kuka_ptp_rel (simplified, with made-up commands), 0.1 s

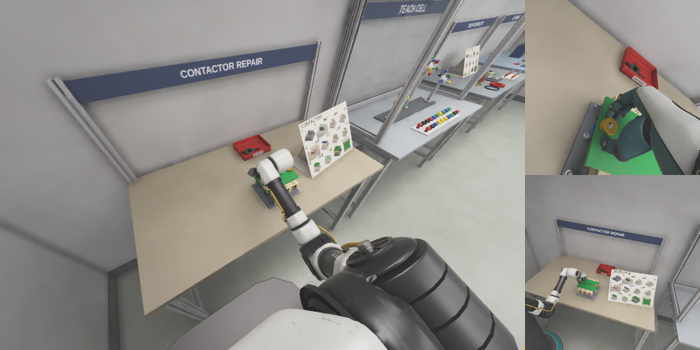R joints 16 17 101 12 -79 8, 516 -330 115, 0 0 -100, 99 -10 0, 27, tips 15 26 124, 24 69 125, 6 68 125, -10 42 57, -22 42 52. Torso joints 455. Base. Head -32 46. Camera 60 -46 709, 59 -36 -72, -52 -85 0

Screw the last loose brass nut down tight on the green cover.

PTP_REL {A1 1.71, A2 3.03, A3 -2.43, A4 10.24, A5 -1.12, A6 -11.25}
GRIP(27.1)
